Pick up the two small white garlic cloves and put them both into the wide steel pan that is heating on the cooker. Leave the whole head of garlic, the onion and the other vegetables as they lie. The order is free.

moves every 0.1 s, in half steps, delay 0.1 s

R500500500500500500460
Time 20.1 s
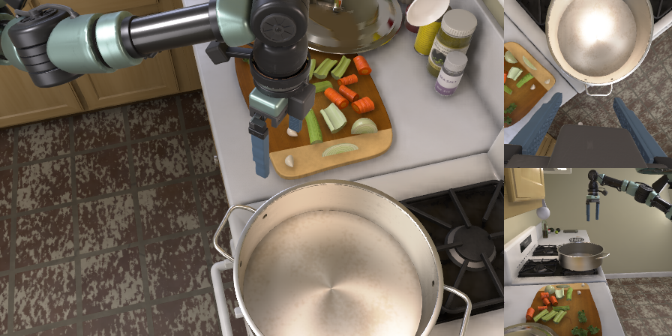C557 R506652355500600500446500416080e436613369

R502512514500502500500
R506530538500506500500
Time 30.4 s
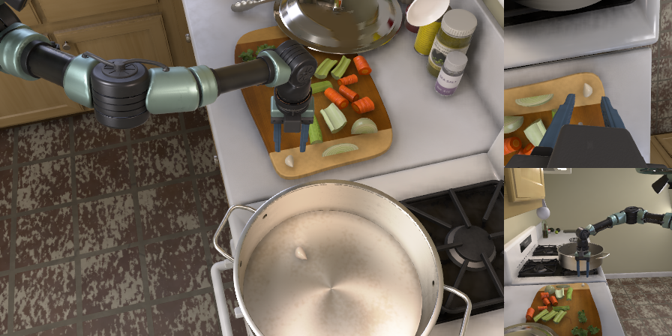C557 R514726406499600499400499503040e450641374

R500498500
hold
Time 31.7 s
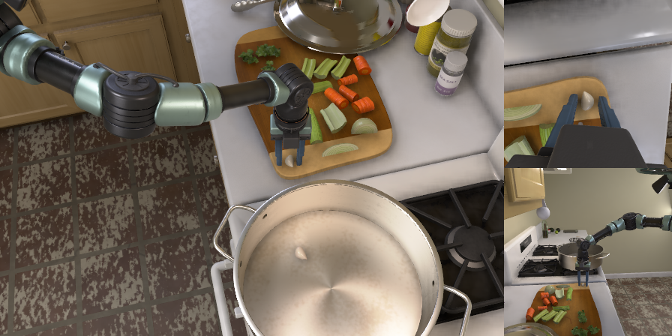C557 R514740407500600500400500501032e451649375

hold
R500502500500500500497
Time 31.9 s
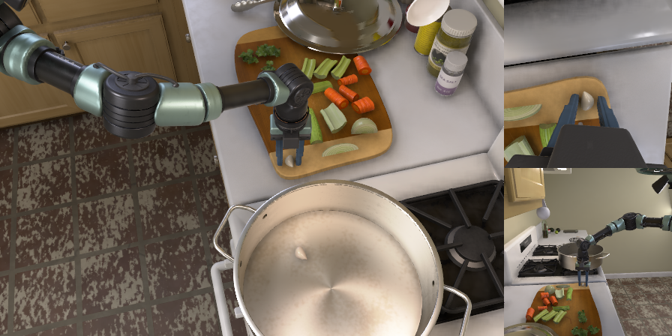C557 R514740407500600500400500501029e451649375

hold
R500502500500502500497
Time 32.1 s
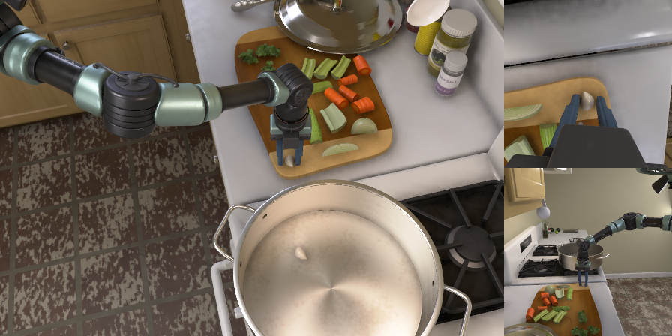C557 R514740407500600500400500501026e451649375

hold
R500502500500500500497
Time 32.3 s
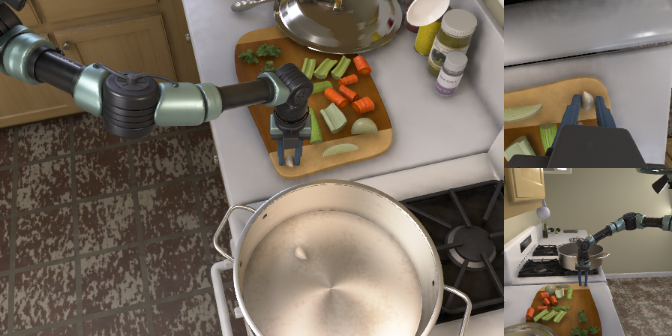C557 R514740407500600500400500502023e451649375

hold
R500502500500500500497
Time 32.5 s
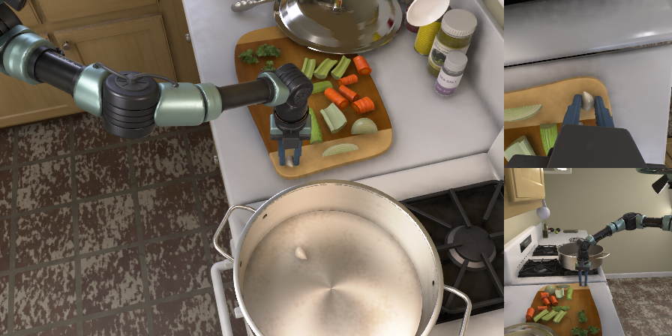C557 R514740407500600500400500502020e451649375

hold
R500500500500500500497
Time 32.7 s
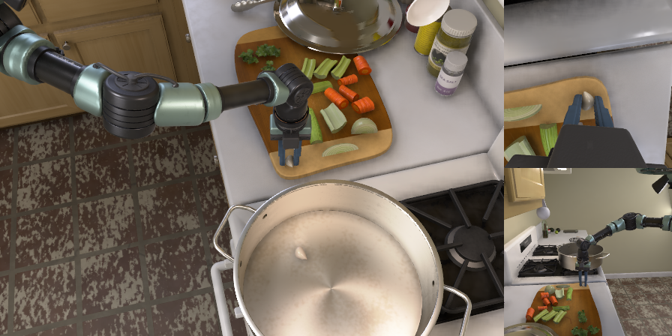C557 R514740407500600500400500502018e451649375

R500486500
R500468500
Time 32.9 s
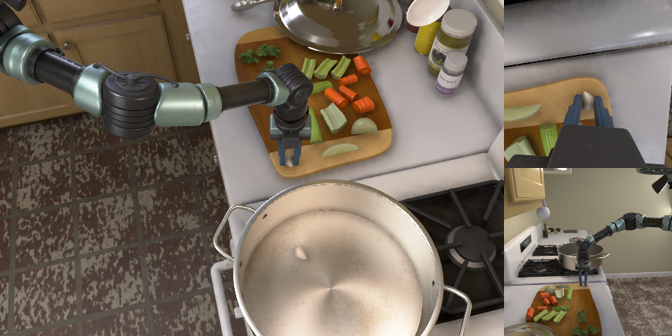C557 R514740407500600500400500502018e451649375

R502450497
R502438494
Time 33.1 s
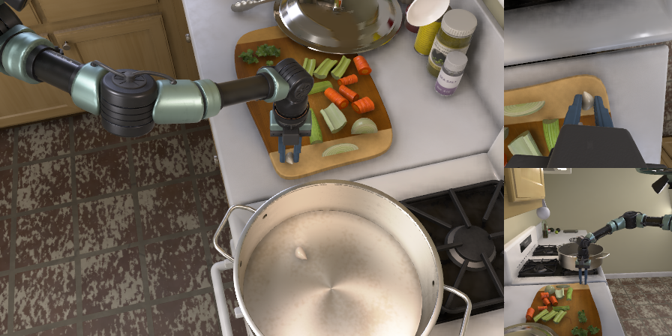C557 R514735407500600500400500502018e450647375

R502442491
R502456491
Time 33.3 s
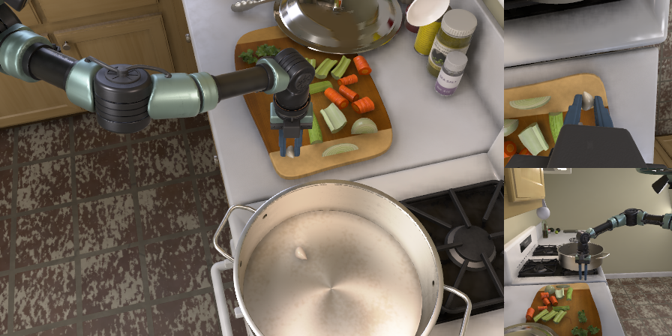C557 R514728406500600500400500502018e450644374

R499476494
hold
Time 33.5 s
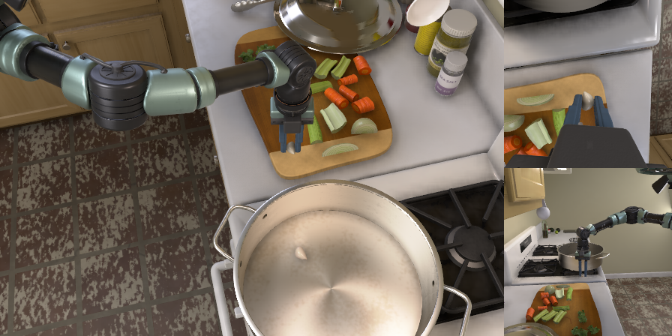C557 R514724405500600500400500502018e449641373

R501500498
hold
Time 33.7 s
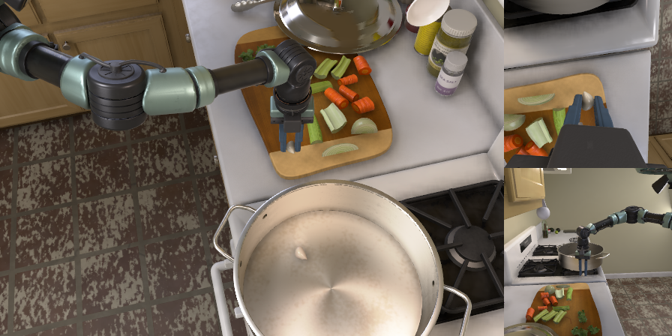C557 R514724405500600500400500502018e449640373

R500496500
R500468500
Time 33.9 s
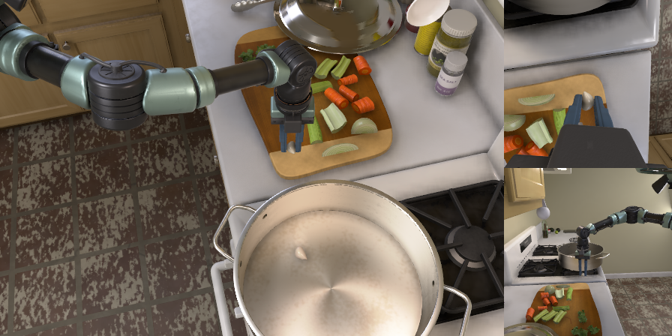C557 R514724405500600500400500502018e449640373

R501438493
R498418476
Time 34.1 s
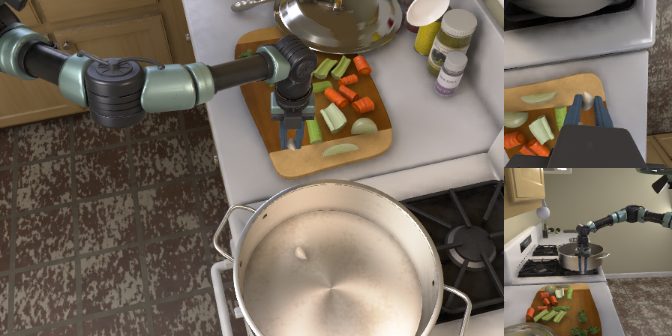C557 R514719405500600500400500502018e449639372

R496410459
R495424435
